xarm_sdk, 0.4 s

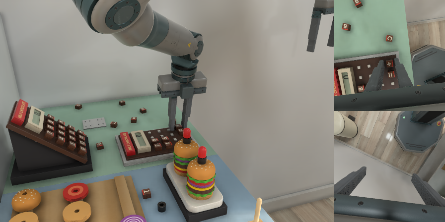R 317 -307 201, 0 0 -100, 0 100 0, 128. L 381 311 33, 18 -5 -98, -31 -95 0, 29. Base. Camera -257 807 460, 74 -52 -43, -58 -81 0
right.set_servo_cartesian([317.0, -306.5, 200.8, -179.9, -0.1, -180.0])
right.set_gripper_position(850)
left.set_servo_cartesian([381.3, 311.4, 33.5, -179.7, -11.1, -17.9])
left.set_gripper_position(193)
base.move(0.0, 0.0, 0.0)

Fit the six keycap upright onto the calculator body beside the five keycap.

right.set_servo_cartesian([316.8, -306.5, 200.9, -180.0, -0.1, -180.0])
left.set_servo_cartesian([429.1, 311.9, 72.5, -180.0, -8.5, -35.1])
base.move(-0.1, 0.0, 0.0)
